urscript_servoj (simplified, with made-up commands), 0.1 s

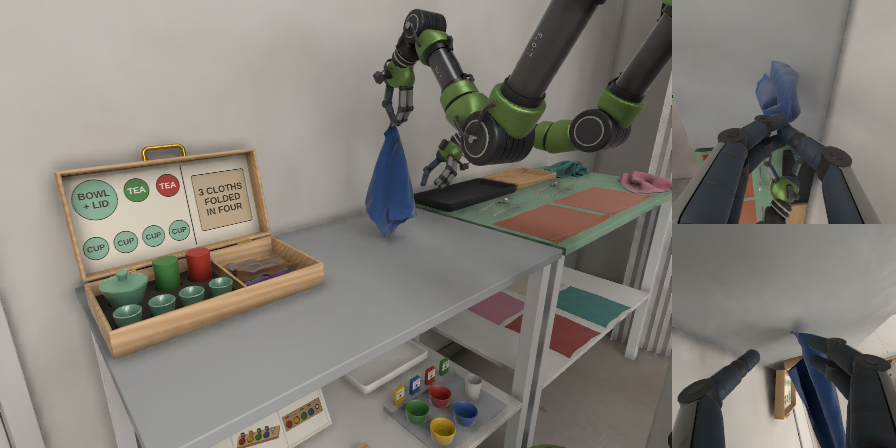R joints 7 19 76 35 -59 -167, 649 -136 982, 0 69 -72, -97 16 16, 53, tips 0 -35 146, 12 34 146, -12 34 146. L joints -17 24 111 -8 -88 -168, 620 67 1185, 13 -5 -99, 99 -6 13, 0, tips 0 2 144, 12 -4 147, -12 -2 146. Torso joints 768. Base. Camera -183 898 1290, 74 -58 -32, -62 -78 -1
right: servoj([0.1155, 0.3266, 1.3233, 0.6172, -1.0218, -2.9108])
right: rq_move(149)
right: set_thumb([0.000, -0.035, 0.146])
right: set_index([0.012, 0.034, 0.146])
right: set_middle([-0.012, 0.034, 0.146])
left: servoj([-0.3043, 0.4223, 1.9301, -0.1471, -1.5272, -2.9382])
left: rq_move(255)
left: set_thumb([0.000, 0.002, 0.144])
left: set_index([0.012, -0.004, 0.147])
left: set_middle([-0.012, -0.002, 0.146])
set_torso([0.768])
set_base([0.000, 0.000, 0.0000])

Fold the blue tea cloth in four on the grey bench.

right: servoj([0.1279, 0.3327, 1.3157, 0.6097, -1.0367, -2.9206])
right: rq_move(148)
right: set_middle([-0.012, 0.035, 0.146])
left: servoj([-0.3432, 0.3925, 1.9755, -0.1472, -1.5255, -2.9319])
left: set_thumb([0.000, -0.019, 0.131])
left: set_index([0.012, 0.015, 0.137])
left: set_middle([-0.012, 0.014, 0.137])
set_base([0.000, 0.000, -0.0002])
